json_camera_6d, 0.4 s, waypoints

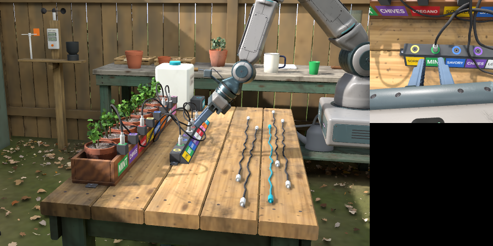R 46 -3 1478, -65 72 25, 7 -27 96, 23. Base. Camera 487, 1 -97 -25
{"arm": {"position": [0.046, -0.003, 1.478], "rotation": [-0.759, -0.639, -0.125, 0.067, -0.269, 0.961], "gripper": 0.023}, "base": [0.000, 0.000, 0.000]}

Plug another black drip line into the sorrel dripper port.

{"arm": {"position": [0.069, -0.040, 1.435], "rotation": [-0.922, -0.332, 0.200, 0.289, -0.247, 0.925], "gripper": 0.023}, "base": [0.000, 0.000, 0.000]}
